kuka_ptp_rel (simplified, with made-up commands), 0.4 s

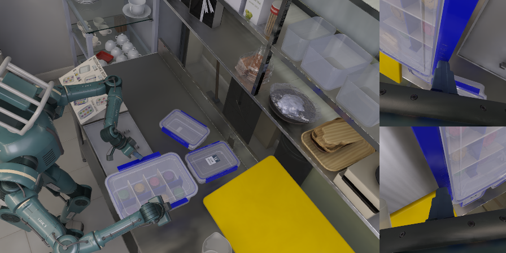R joints 75 42 -65 75 92 -67 3, 627 -195 154, 35 50 -79, -46 83 31, 0. L joints 87 30 -90 119 48 -90 123, 485 70 145, 63 2 -78, -45 83 -34, 0. Torso joints 397. Base. Camera 571 -884 1508, 8 65 -76, 99 0 11

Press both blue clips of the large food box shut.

R: PTP_REL {A1 -2.00, A2 0.02, A3 -1.09, A4 1.26, A5 -0.74, A6 2.59, A7 0.35}
L: PTP_REL {A1 -2.29, A2 -1.71, A3 -1.56, A4 -2.31, A5 -2.84, A6 1.23, A7 0.47}
L: GRIP(0.3)
